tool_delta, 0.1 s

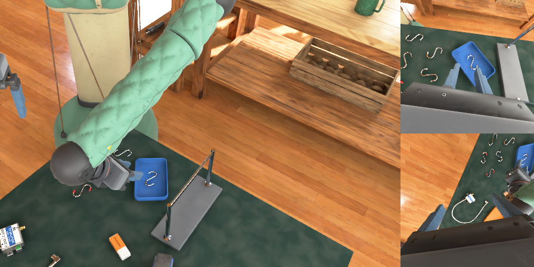R -363 552 552, 0 100 0, 99 0 12, 110. L -104 778 600, 46 72 51, 75 0 -67, 35. Camera 843, 6 72 69, 100 -9 0

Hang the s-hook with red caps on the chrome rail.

R500499500500500500500 L478475472513499486500
